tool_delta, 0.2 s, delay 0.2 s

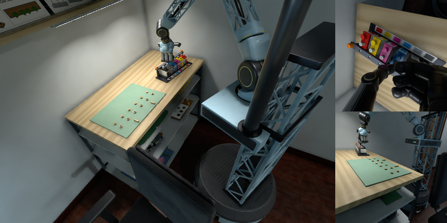R -39 658 1255, 11 93 34, -28 36 -89, 0, tips 0 0 176, 30 14 133, 0 15 132, -30 14 133. Base. Camera 1606, -7 70 71, 100 9 0

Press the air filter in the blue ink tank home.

R499508515500500500500t500501500i500500500m500500500r500501500
